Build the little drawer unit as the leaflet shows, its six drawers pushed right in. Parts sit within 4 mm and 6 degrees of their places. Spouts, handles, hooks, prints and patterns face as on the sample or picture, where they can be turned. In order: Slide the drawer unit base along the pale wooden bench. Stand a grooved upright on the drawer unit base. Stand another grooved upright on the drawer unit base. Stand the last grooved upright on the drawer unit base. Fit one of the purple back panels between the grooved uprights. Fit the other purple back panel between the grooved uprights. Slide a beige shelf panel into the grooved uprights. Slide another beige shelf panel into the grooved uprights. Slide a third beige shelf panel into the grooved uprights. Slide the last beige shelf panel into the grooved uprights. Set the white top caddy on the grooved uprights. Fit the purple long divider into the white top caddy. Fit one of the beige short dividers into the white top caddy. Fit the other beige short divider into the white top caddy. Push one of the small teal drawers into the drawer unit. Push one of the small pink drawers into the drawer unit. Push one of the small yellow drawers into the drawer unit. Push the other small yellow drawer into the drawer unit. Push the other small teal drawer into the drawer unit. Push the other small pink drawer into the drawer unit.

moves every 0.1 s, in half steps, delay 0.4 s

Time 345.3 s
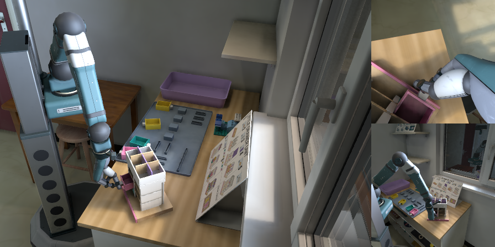C534 R442719465560579515428561469000t544543621i520551623m506541564e406584506

R516498508t503500499
R511500506500498500500t503500499
hold
Rt501500500
hold
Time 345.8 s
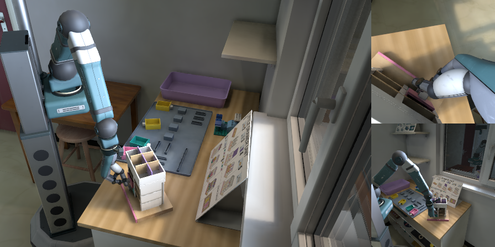C534 R448717468561578514428562469000t549543619i520551623m506541564e409583509

hold
R487496495500504500500
R471492493500508500500
R451482507500510500500
R440476523500510500500
R447476528
